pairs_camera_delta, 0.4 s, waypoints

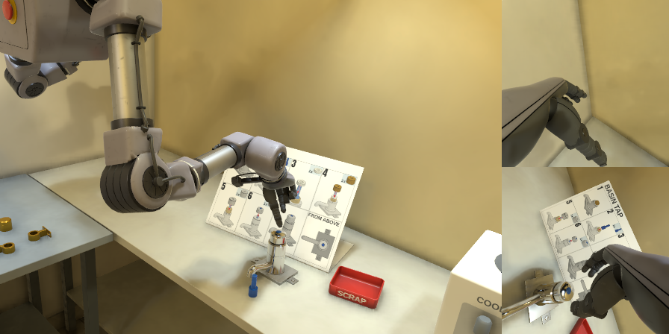R 72 122 1115, 23 91 33, 6 -35 93, 58, tips 15 11 124, 24 84 125, 5 83 125, -11 40 66, -27 37 60. L -409 -385 1600, 36 76 54, 29 45 -84, 96, tips 15 12 123, 26 -105 124, 5 -106 125, -16 -106 122, -40 -102 103. Base. Camera 671, 8 -93 -36

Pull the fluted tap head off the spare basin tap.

R: position x=-1 y=+14 z=+5 grip=-5 thumb thumb_x=+0 thumb_y=+6 thumb_z=+0 index index_x=+0 index_y=-2 index_z=+0 middle middle_x=+0 middle_y=-2 middle_z=+0 ring ring_x=+0 ring_y=+0 ring_z=+0 little little_x=+0 little_y=+0 little_z=-1 | L: position x=+0 y=+0 z=+0 | base forward=+0 left=+0 turn_left=+0.0
